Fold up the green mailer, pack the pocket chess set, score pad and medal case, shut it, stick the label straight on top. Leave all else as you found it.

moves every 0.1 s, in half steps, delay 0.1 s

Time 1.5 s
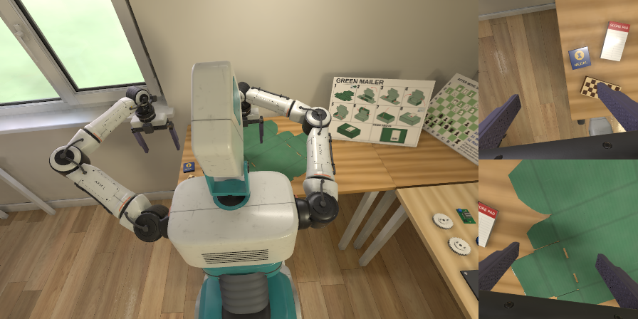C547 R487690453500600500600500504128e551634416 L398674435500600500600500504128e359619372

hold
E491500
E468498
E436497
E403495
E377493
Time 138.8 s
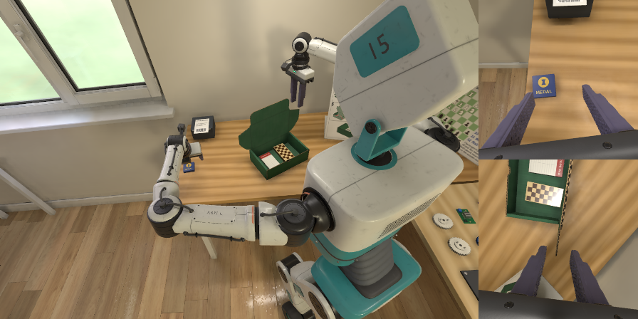C547 R548663485501600498452502588039e610614450 L422695437492586551598499517080e440629328

L454532515e503512526
L478540518501502503500e503508529
L493546519
L498546517
L498528513
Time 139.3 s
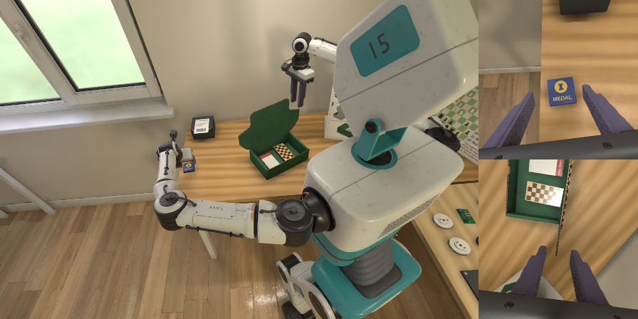C547 R548663485501600498452503588039e610614450 L414705441493585552599500514080e441633335

hold
hold
hold
L505524507
L509546513
L507544513
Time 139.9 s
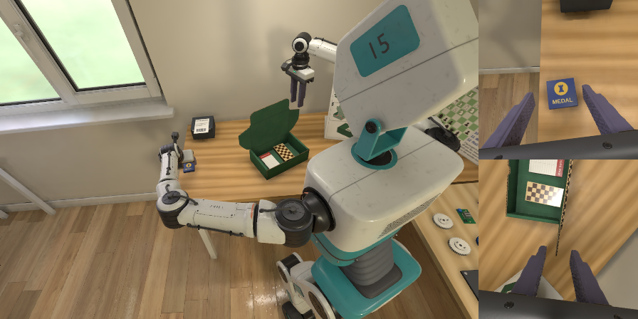C547 R548663485501600498452503588039e610614450 L414709443492585553599500515080e441636337

L502526510
L501514507
L500508504
hold
L500502500
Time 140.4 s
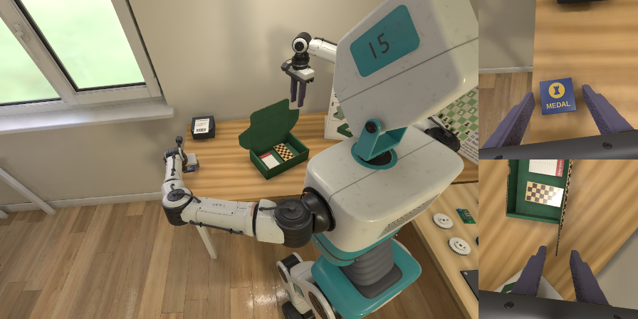C547 R548663485501600498452503588039e610614450 L415716445492585552599500515080e443639341

L498500499500500500463
L500500500
hold
hold
hold
hold
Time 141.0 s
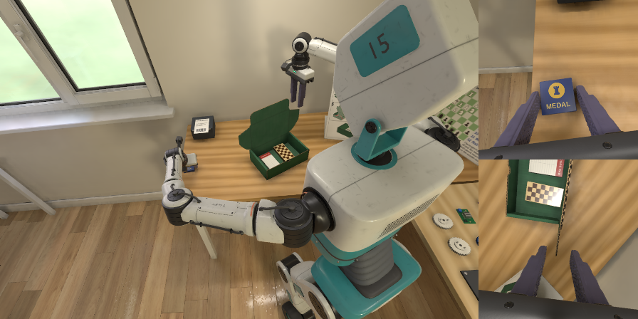C547 R548663485501600498452503588039e610614450 L415717445492585553599500515054e443639341

hold
hold
L502458483
L506414465
L512402459e486456444
L524416465e489460450
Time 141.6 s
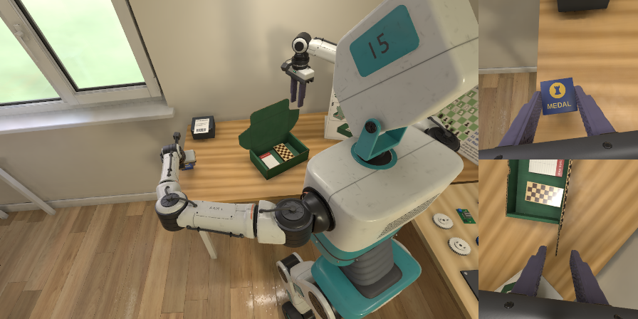C547 R548663485501600498452503588039e610614450 L415705440492585553599500515054e441635335

L553446475498496499500
L581472485498492499500
L598488491501490498500
L605496492501490498500
L607498496498490499500
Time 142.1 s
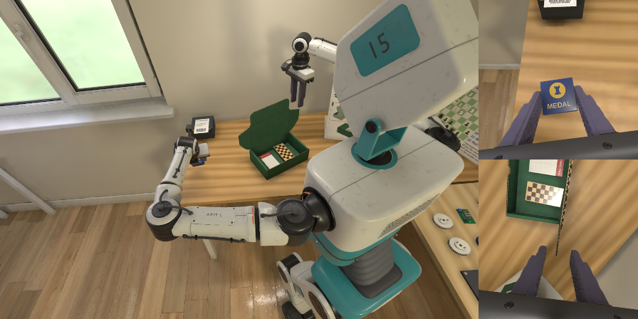C547 R548663485501600498452503588039e610614450 L435694435489585552598500521054e440629325

L607498496498490499500e503490526
L608496494501490498500e503488529
L608498494501490498500
L606500493498490499500
L607498496498490499500
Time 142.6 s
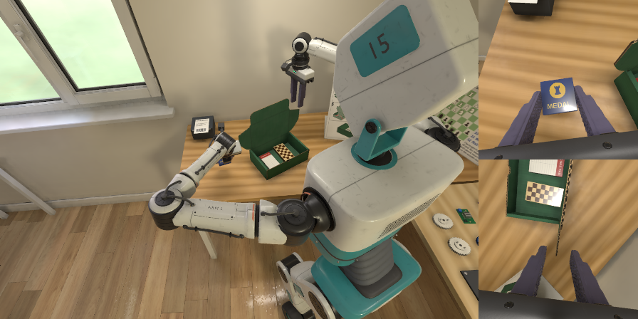C547 R548663485501600498452503588039e610614450 L464694434483585551595500531054e440627332

L606498498501490498500
L606500504501490498500e526494582
L603500514498490499500e540490599
L601498526498490499500e555498608
L601498535500490500500e565502607
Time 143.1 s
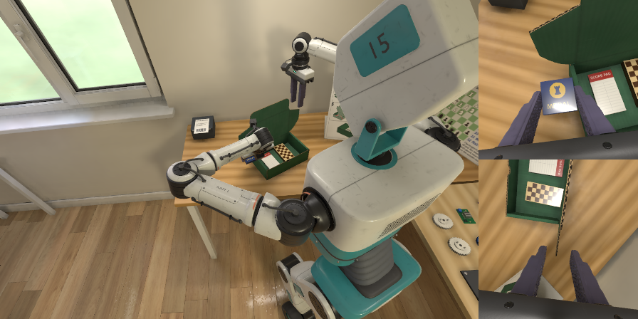C547 R548663485501600498452503588039e610614450 L493693435479585548592500540054e447626354

L596502540501490498500e570502596
L580518536501492498500e569514580
L560536532501494498500e554522557
Re500500500 L529568528e535536533
L503590521
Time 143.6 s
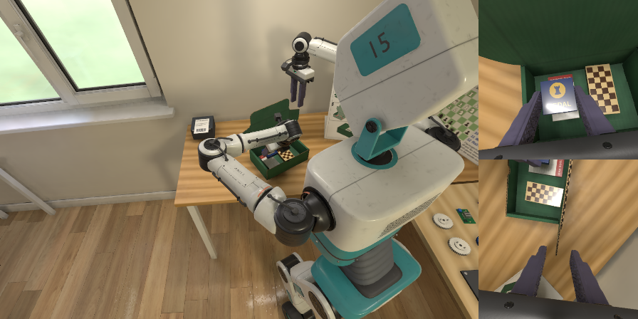C547 R548663485501600498452503588039e610614450 L515702446475585546588500548054e466631379

L495566511
L496534503
L497514501
L497510501
L498508499
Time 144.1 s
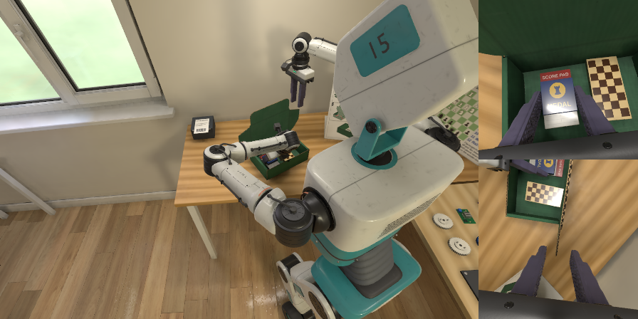C547 R548663485501600498452503588039e610614450 L514712447476585547588499547054e467636380

L498508499499498502515
hold
L500502500500500500500
hold
hold
